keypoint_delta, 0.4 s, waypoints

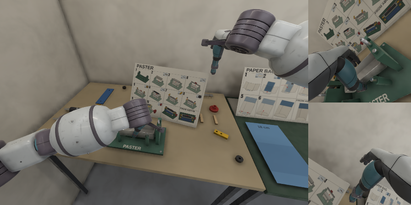R 273 204 580, 12 87 48, 20 -49 85, 119, tips 21 -14 152, 30 130 154, 6 130 155. L -84 506 431, -32 95 7, -18 1 -98, 74, tips 21 -9 153, 30 -104 155, 6 -104 155. Base. Head -7 39. Camera 1360, 0 63 78, 100 0 0

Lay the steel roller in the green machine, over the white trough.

Rt500500500i500500500m500500500 L500471500501501504499501495t501497500i500500500m500500500
